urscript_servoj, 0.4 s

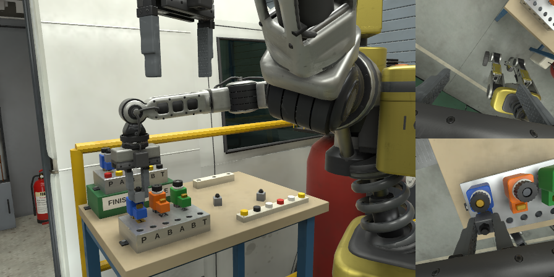R joints 85 -10 -92 45 -93 86 81, 514 79 120, 0 0 -100, -42 -91 0, 25. L joints 16 129 27 126 -33 97 -136, 225 257 412, 0 0 -100, 0 -100 0, 110. Torso joints 446. Base. Camera -66 637 391, 54 -82 -17, -84 -55 -2
servoj([1.4773, -0.1831, -1.6050, 0.7914, -1.6209, 1.4934, 1.4100]) # right
rq_move(197) # right
servoj([0.2766, 2.2494, 0.4788, 2.2050, -0.5732, 1.6850, -2.3668]) # left
rq_move(0) # left
set_torso([0.446])
set_base([0.000, 0.000, 0.0000])

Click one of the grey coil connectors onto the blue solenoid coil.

servoj([1.4341, -0.2029, -1.6261, 0.7451, -1.6385, 1.4539, 1.3868]) # right
rq_move(255) # right
servoj([0.2692, 2.2504, 0.4772, 2.2007, -0.5773, 1.6831, -2.3707]) # left
